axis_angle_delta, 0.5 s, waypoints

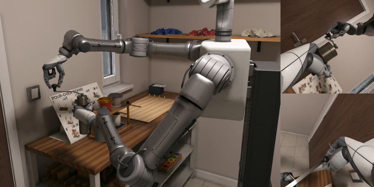R 798 67 1261, 2 -2 -100, 77 64 0, 12, tips 15 31 134, 17 69 136, 8 49 68, -11 47 60. L 689 -13 1167, 34 -92 21, -91 -38 -16, 0, tips 18 -41 121, 22 -46 100, 6 -33 91, -9 -28 80. Base. Camera 35 1105 1564, 30 -91 -27, -95 -31 -1

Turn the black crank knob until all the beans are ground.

right position: 0.0 -0.1 0.0; rotation: 0.90 -0.38 0.23 0.2; gripper: 2.3; thumb: -0.1 -0.8 0.0; index: -0.1 0.8 0.0; middle: -0.1 -0.2 1.0; ring: 0.0 -0.2 0.8
left position: 0.0 0.0 0.0; rotation: 0.78 -0.58 -0.23 0.6; thumb: 1.0 -4.6 -2.4; index: -0.1 -0.2 -4.3; middle: -0.1 -1.1 -3.5; ring: 0.0 -1.7 -2.9
base: 0.0 0.1 0.0
